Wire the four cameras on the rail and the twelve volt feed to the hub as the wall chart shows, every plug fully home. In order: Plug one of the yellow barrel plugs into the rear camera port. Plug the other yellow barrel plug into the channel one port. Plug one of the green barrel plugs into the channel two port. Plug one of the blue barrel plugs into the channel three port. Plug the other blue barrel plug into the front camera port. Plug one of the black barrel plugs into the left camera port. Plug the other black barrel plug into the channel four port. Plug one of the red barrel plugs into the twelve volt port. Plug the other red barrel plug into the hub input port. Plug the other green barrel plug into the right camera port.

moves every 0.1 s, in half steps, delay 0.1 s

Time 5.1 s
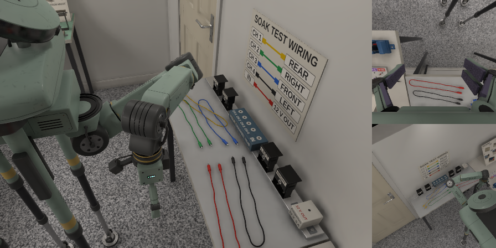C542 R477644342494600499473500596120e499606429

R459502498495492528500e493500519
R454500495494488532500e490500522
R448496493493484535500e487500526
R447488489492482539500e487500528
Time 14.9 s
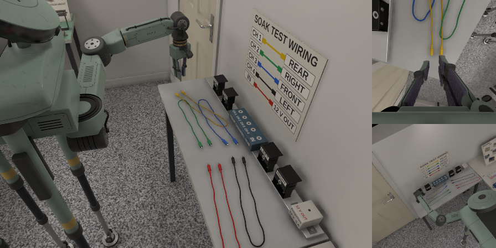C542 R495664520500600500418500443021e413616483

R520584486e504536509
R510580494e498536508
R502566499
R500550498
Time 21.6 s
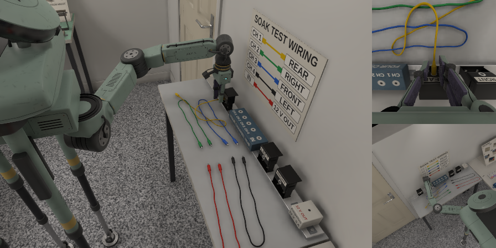C542 R538673488500600500474500596022e449628482

R489440501500494500500
R473436510500482500500
R458446520500466500500
R442466533498444500500
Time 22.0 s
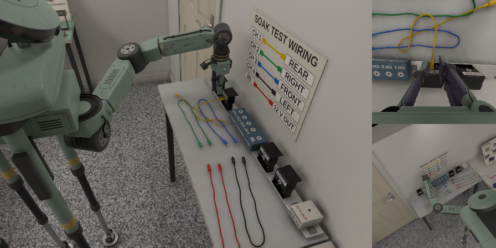C542 R535661489501600500465500594022e448622481

R432482543498428500500e437484511
R426490549500422502500e432482508
R426492549500422502500e437482505
R428494550500420500500e437490505
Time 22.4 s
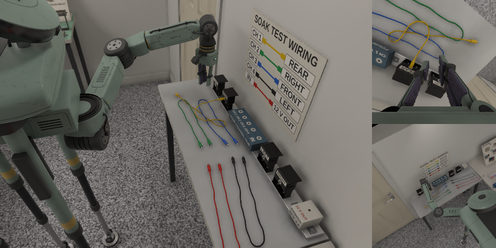C542 R521657498500600501425500566022e436618483

R425492551500418500500e435490502
R426492549500418500500e438488499
R424492549498418501500e441486496
R426494549498420501500e446486493
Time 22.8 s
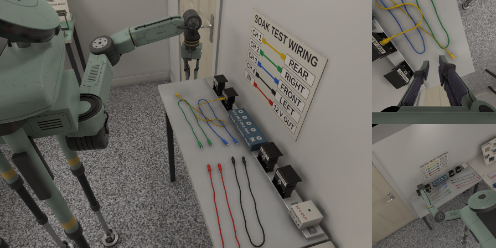C542 R505656508501600501401500513022e422616483

R425494551500418500500
R431494546500424500500
R436492542500430500500
R453494531500448502500e471488491
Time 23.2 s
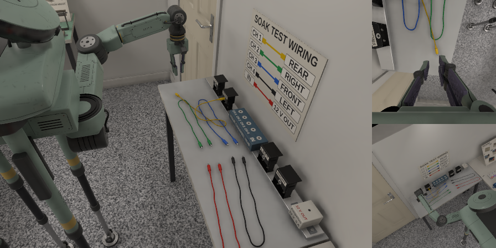C542 R490654518501600500409500458022e411614482

R467498523500464502500
R485498511500482500500
R495500505
hold
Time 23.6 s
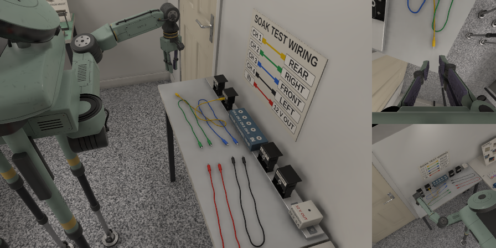C542 R484654522500600500421500438022e406612480

hold
R506510493501502502500
R512524484501504502500
R521546472500506500500
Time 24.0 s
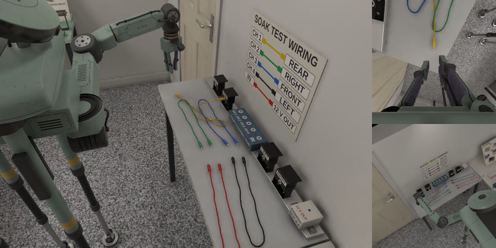C542 R485655521499600500421500439022e406612481

R525562465500506500500
R528578464500506500500e501532511
R524582471500504500500e500530508
R516588479e498538510
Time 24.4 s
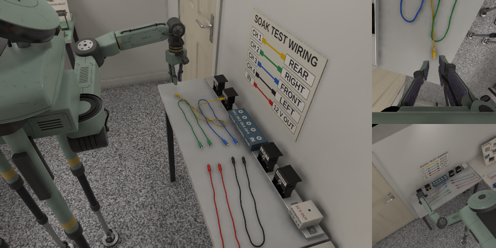C542 R490668514499600501418500443022e407618482

R506580491e496540509
R501566496e494534507
R498548500500502500500e495520503
R500528500
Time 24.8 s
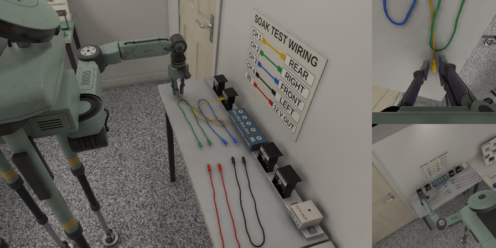C542 R492684513499600500418500443022e406625484

R500514500
R500506500
R500502500
R500500500500500500490
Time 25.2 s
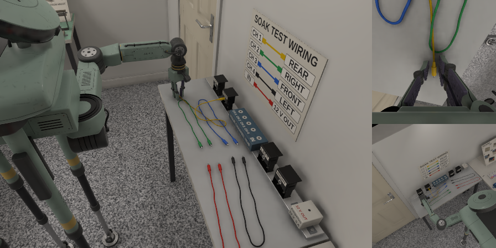C542 R492687513499600501417500444022e406626484

R500500500500500500490
R500500500500500500490
R500500500500500500484
hold
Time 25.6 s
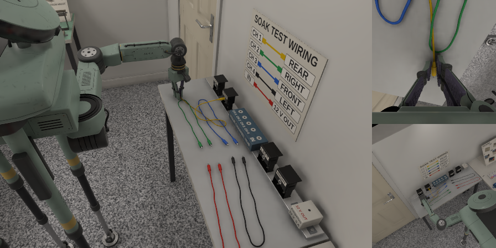C542 R491687513499600501417500443011e406627484

hold
hold
hold
hold
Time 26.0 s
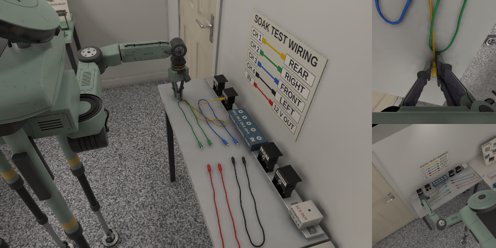C542 R492687513499600500418500443010e406627484

hold
R500484500
R500466500
R500436500
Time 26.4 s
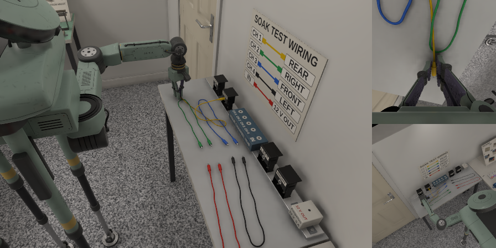C542 R492685513499600501417500444010e406626484

R500418498500504498500e504462493
R508416494501518496500e502460490
R511430488501536494500
R519454480504556491500
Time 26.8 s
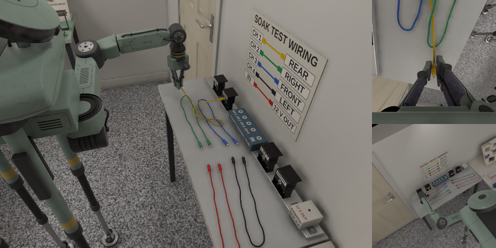C542 R492669512501600501413502451010e406620483

R523472475507572489500
R526482471509578488500e491512502
R528486472511580488500e491512502
R528486472513582489500e491514502
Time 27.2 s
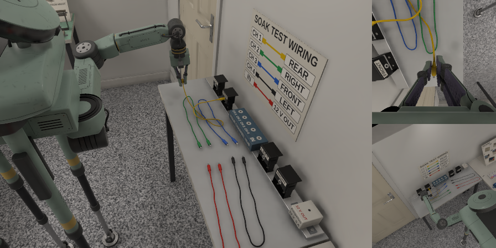C542 R497663507510599504401510500010e405620483

R528486470515582489500e493518502
R526486469517582490500e495518503
R528484470519582488500e497518503
R528484472523580489500e495518503
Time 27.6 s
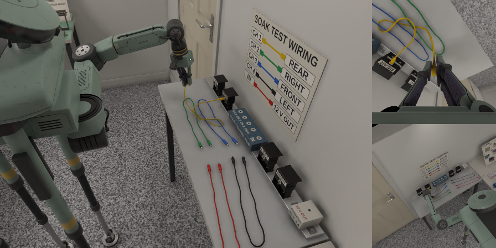C542 R503660500521598506419514556010e404623483

R526486471525580490500e497520503
R526486469527578492500e499518504
R526484471529578493500e499518504
R528484470531578491500e501514502
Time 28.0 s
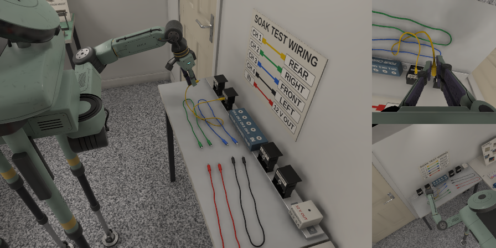C542 R509657495531594509462504593010e403627484

R528484470533578492500e501514502
R528486470534576494500e505514503
R528484470538576495500e505514503
R526486471541574494500e508512502
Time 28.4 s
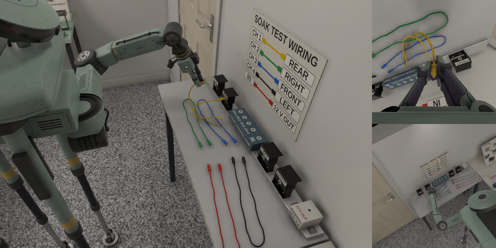C542 R514654489542590511516481597010e404630485

R526484469543574494500e501512502
R528484472543572494500e508508502
R528486470545572495500e506506501
R532490473549568492500
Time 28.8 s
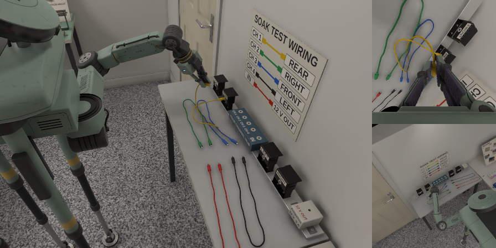C542 R520651483551585514559453566010e405632485

R534492473551564486500
R539498477554560481500
R542502480557556477500e490536500
R543504478562552476500
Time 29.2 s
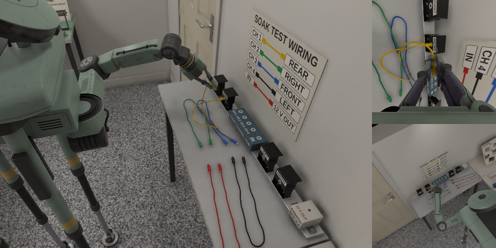C542 R528649477566573518572432513010e405637486

R543504478566548475500
R543504478568542476500
R545504478570538476500
R542504480572534477500
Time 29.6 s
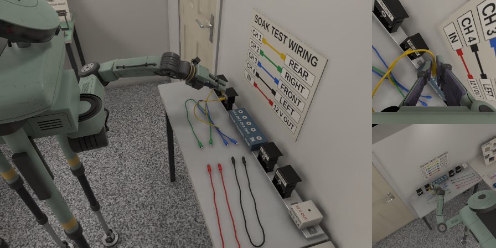C542 R537650473583551523556429457010e404644485

R542504480576530478500
R543504478578524478500
R543504478577520480500
R540508479575514482500
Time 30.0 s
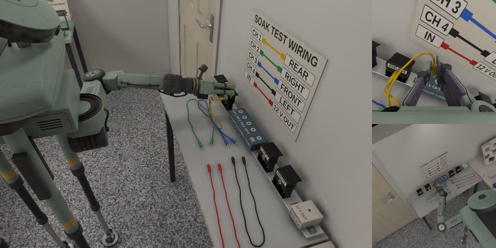C542 R546651469594524526534459415010e405652485

R537512483568508482500
R532528487553504486500
R526544494535502490500
R521556499
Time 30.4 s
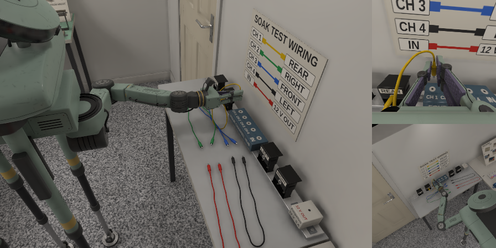C542 R554655466596503527527497404010e411663484

R516558502505500497500
R511548505
R505532503
R501516502500500502500
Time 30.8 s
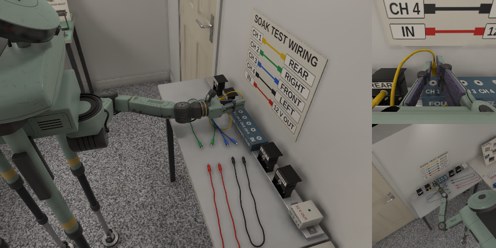C542 R557666466596500526526501404010e413675481

R500506500
hold
hold
hold
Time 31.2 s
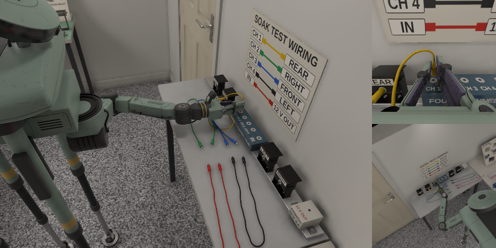C542 R557667466596501526526501404010e413676481

hold
R500498502
hold
hold
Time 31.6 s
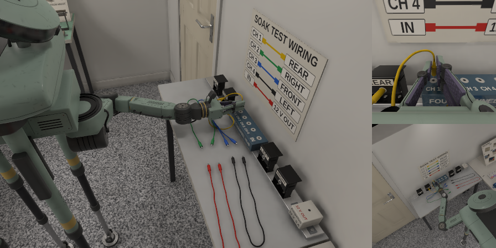C542 R557667466596501526526501404010e413675481

hold
R500504500499500498500
R500508500
R500512502
R500514502
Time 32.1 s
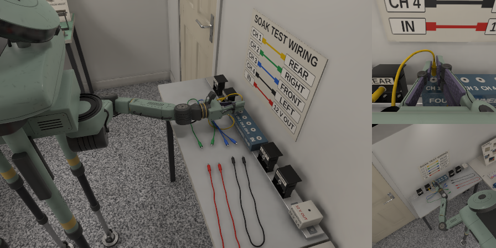C542 R557668466596500526526500404010e413677480

R502516500
R502516500500500502500
R502520500
R502524500
